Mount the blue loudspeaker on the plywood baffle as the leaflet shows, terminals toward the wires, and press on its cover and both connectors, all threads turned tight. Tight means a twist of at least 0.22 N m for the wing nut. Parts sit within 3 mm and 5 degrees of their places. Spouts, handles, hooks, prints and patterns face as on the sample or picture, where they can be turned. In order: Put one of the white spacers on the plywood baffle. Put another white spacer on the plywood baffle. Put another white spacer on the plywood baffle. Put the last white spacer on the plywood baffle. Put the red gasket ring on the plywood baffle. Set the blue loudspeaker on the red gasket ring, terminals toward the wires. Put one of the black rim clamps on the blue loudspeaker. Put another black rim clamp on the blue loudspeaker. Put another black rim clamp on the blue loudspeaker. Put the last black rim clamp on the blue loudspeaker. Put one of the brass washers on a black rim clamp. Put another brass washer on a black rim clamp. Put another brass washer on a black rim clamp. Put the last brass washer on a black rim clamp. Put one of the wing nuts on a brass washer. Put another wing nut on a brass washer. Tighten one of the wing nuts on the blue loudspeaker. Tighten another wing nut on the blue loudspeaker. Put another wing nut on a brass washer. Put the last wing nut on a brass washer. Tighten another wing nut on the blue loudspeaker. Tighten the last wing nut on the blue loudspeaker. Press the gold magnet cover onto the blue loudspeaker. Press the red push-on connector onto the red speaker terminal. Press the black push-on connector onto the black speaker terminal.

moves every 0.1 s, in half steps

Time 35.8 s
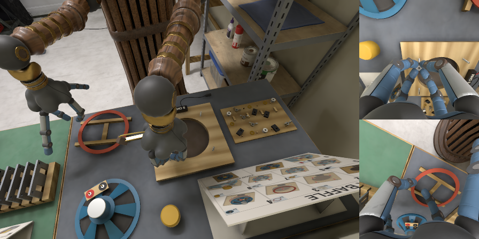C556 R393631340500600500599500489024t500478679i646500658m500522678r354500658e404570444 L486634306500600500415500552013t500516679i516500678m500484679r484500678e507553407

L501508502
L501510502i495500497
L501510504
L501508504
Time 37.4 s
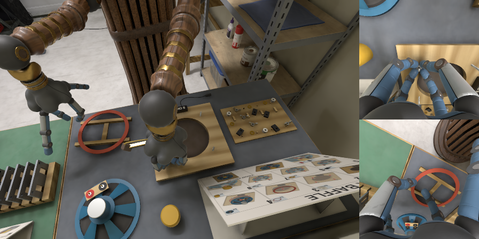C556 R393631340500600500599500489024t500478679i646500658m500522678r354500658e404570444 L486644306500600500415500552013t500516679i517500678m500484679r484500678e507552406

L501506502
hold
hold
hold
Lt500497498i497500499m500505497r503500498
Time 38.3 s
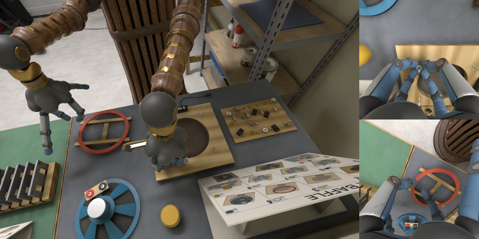C556 R393631340500600500599500489024t500478679i646500658m500522678r354500658e404570444 L486645306500600500415500552016t500517679i518500679m500482679r482500678e507552406

Lt500503500i503500500m500497500r497500500
Lt500504500i504500500m500496500r497500500
Li502500500
Lt500503500i501500500m500498500
Lt500501500
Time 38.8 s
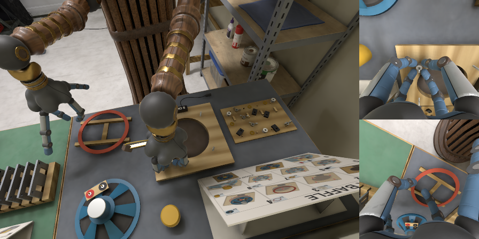C556 R393631340500600500599500489024t500478679i646500658m500522678r354500658e404570444 L486645306500600500415500552024t500522679i521500678m500478679r479500678e507552406

L499490504
L499474502r499500500
L509458505500498500500
L529444513i501500501r499500501
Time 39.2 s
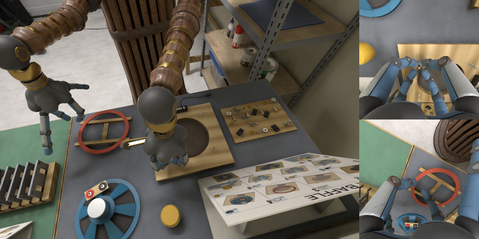C556 R393631340500600500599500489024t500478679i646500658m500522678r354500658e404570444 L486640306500600500414500552025t500522679i521500678m500478679r479500678e507553407

L554446521500496500500
L585462530500492500500
L605476538502492501500
L613480541502492499500
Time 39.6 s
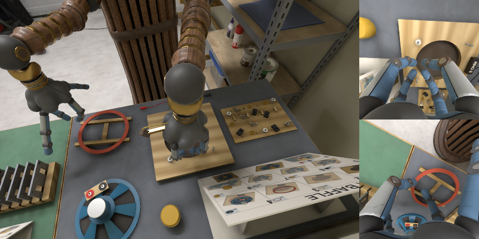C556 R393631340500600500599500489024t500478679i646500658m500522678r354500658e404570444 L503631311499600499412500548025t500522679i522500679m500478679r478500679e514559416

L613482541501490498500
L613486541501490498500
L613488541502490499500
L613490541502490501500
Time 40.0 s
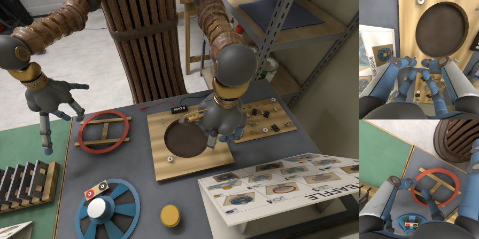C556 R393631340500600500599500489024t500478679i646500658m500522678r354500658e404570444 L528627320500600500409500541025t500522679i522500679m500478679r478500679e520563424

L614492539500492500500
L613496541501492498500
L611498540501490498500
L611502540501490498500
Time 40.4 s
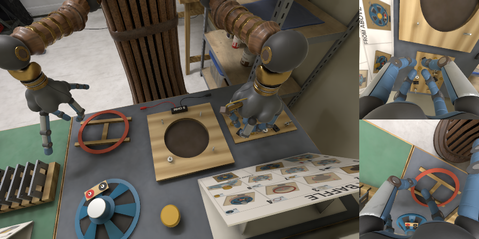C556 R393631340500600500599500489024t500478679i646500658m500522678r354500658e404570444 L553626328499600499406500535025t500522679i522500679m500478679r478500679e526564429

L607504539501492498500
L596504533501492498500
L573506526500494500500
L545510518
